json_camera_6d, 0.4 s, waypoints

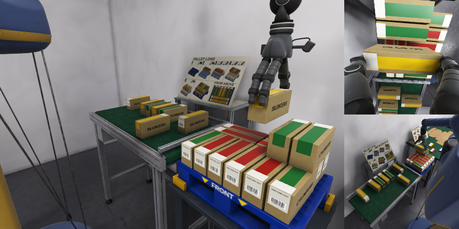R 316 -62 593, 2 95 30, -76 21 -61, 152, tips 0 -95 174, 15 97 173, -15 97 173. Base. Camera 372, -2 -96 -30
{"arm": {"position": [0.316, -0.062, 0.593], "rotation": [0.645, 0.215, -0.734, -0.764, 0.206, -0.611], "gripper": 0.152, "thumb": [0.000, -0.095, 0.174], "index": [0.015, 0.097, 0.173], "middle": [-0.015, 0.097, 0.173]}, "base": [0.000, 0.000, 0.000]}

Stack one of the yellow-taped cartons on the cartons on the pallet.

{"arm": {"position": [0.316, -0.057, 0.595], "rotation": [0.638, 0.209, -0.741, -0.770, 0.210, -0.603], "gripper": 0.152, "thumb": [0.000, -0.067, 0.182], "index": [0.015, 0.074, 0.181], "middle": [-0.015, 0.073, 0.181]}, "base": [0.000, 0.000, 0.000]}
